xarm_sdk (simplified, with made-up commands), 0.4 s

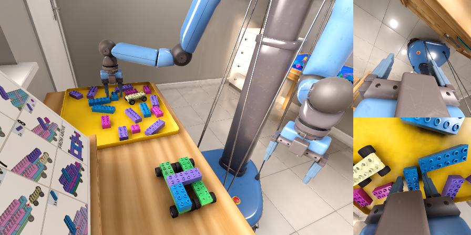R 392 -514 24, 0 0 -100, 90 -44 0, 52. L 296 261 94, 0 0 -100, 0 -100 0, 94. Base. Camera 773 262 472, -61 -55 -57, -70 71 7
right.set_servo_cartesian([391.7, -514.4, 23.8, 179.8, -0.1, 63.7])
right.set_gripper_position(474)
left.set_servo_cartesian([295.6, 261.0, 93.8, -179.9, -0.1, 0.1])
left.set_gripper_position(850)
base.move(0.0, 0.0, 0.0)

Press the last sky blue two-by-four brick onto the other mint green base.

right.set_servo_cartesian([391.4, -514.3, 20.3, 179.8, -0.1, 63.7])
right.set_gripper_position(112)
left.set_servo_cartesian([295.6, 261.1, 93.7, -179.9, -0.1, 0.1])
base.move(0.1, 0.1, 0.0)
